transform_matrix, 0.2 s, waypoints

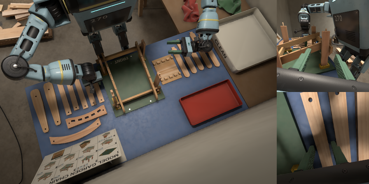R 352 -205 22, 0 0 -100, 1 -100 0, 42. L 352 276 173, -35 -94 -2, -92 34 -19, 60. Base. Camera 782 -126 1112, -25 13 -96, 38 93 3
right matrix: 1.000 0.006 0.004 0.352 0.006 -1.000 -0.002 -0.205 0.004 0.002 -1.000 0.022; gripper: 0.042
left matrix: -0.185 -0.919 -0.347 0.352 0.046 0.345 -0.938 0.276 0.982 -0.189 -0.021 0.173; gripper: 0.060
base: 0.000 0.000 0.000

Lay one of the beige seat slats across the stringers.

right matrix: 1.000 0.007 0.006 0.351 0.007 -1.000 0.001 -0.205 0.006 -0.001 -1.000 0.014
left matrix: -0.185 -0.920 -0.347 0.352 0.046 0.345 -0.938 0.276 0.982 -0.189 -0.021 0.173
